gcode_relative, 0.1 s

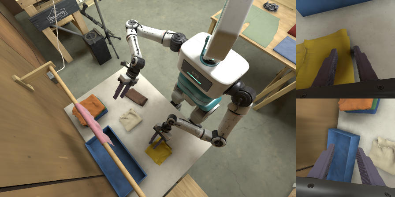R 522 -250 290, 71 2 -70, -70 -3 -71, 50. L 521 86 19, 69 8 -71, 3 -100 -8, 37. Base. Camera 611 214 1152, -24 -35 -91, -78 62 -4

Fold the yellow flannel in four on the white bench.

T2 G91 G1 X0.0 Y-0.1 Z-1.0 A0.0 B0.0 C0.0 S37.3
